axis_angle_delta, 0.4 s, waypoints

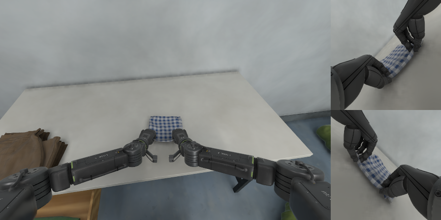R 551 -45 817, 38 11 -92, 88 27 39, 0, tips 12 31 106, 16 44 106, 3 44 107, -11 39 102, -23 40 92. L 550 62 816, 37 -12 -92, -88 27 -39, 1, tips 13 -34 104, 17 -47 105, 4 -48 105, -11 -43 102, -23 -44 92. Base. Head 0 46. Camera 134 0 1454, 70 0 -72, 0 -100 0

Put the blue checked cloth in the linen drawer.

right position: -1.0 -0.1 0.5; rotation: -0.44 0.79 -0.42 0.2; gripper: 0.0; thumb: 0.3 2.6 -1.1; index: 0.0 -1.5 -0.6; middle: 0.1 -0.9 -0.5; ring: 0.0 0.0 0.0; little: 0.0 0.0 0.0
left position: -1.1 -0.1 0.6; gripper: 0.0; thumb: 0.2 -1.7 -0.7; index: -0.1 1.2 -0.5; middle: 0.0 0.5 -0.2; ring: 0.0 0.1 0.0; little: 0.0 0.0 0.0
base: 0.1 0.0 0.0
